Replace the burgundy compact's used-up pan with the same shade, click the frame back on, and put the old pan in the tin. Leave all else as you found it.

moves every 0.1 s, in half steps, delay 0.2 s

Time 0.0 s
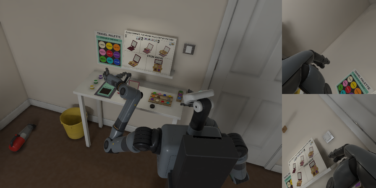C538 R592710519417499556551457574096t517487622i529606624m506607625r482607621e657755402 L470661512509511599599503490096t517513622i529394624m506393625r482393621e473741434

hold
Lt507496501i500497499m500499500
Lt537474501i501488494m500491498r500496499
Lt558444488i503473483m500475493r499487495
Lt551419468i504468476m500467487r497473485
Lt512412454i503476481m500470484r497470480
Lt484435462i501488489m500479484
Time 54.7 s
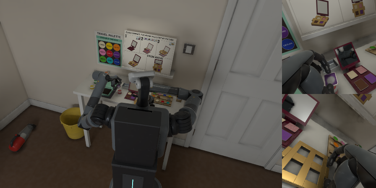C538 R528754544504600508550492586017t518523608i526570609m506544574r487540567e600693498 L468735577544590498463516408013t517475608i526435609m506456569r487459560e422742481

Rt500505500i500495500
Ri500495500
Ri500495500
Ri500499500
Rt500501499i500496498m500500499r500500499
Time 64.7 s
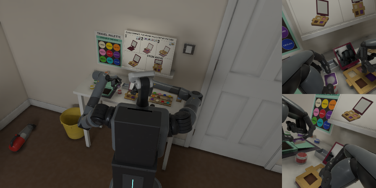C538 R497746571458587525491468594000t534548587i523538620m506544575r487540567e599696498 L468735577544590498463516408013t517475608i526435609m506456569r487459560e422742481

R500506500
R500506500
R500506500
R501508499i501510504
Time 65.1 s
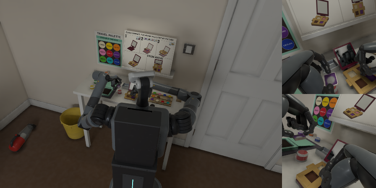C538 R497748571458587525491468594000t534548587i523538620m506544575r487540567e599697498 L468735577544590498463516408013t517475608i526435609m506456569r487459560e422742481

Ri501512505
Ri501513505
hold
Ri501515505
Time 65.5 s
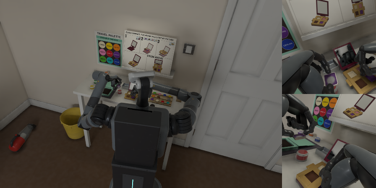C538 R497749571458587526491468594000t534547587i523539621m506544575r487540567e599698498 L468735576544590498463516408013t517475608i526435609m506456569r487459560e422742481

Ri501515505
R506490497i501516506
R517462488i501517506
R535440472501506499500i501511504
R558442451503514497500i501508503
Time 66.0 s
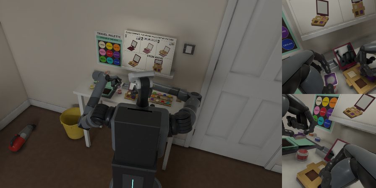C538 R498747570458587525491468594000t534547587i523541621m506544575r487540567e601696497 L468735577544590498463516408013t517475608i526435609m506456569r487459560e422742481

R571452438504520496500t492498495i500505502 L501498499501500501500
R575458434504522496500
R575458434504520496500t492499495
R575456434504520496500t492498496
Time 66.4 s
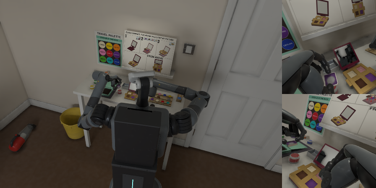C538 R511735560463587532501466594000t534546586i523539621m506544575r487540567e614689489 L468735577544590498463516408013t517475608i526435609m506456569r487459560e422742481

R570460439504520496500
R560468447503516494500
R540478464501512496500
R518490484
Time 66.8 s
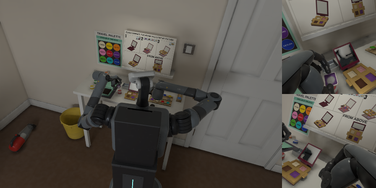C538 R527726546470586541514462591000t534546586i523538620m506544575r487540567e625683477 L468735577544590498463516408013t517475608i526435609m506456569r487459560e422742481

hold
hold
hold
Rt492499498i501512505m500500501
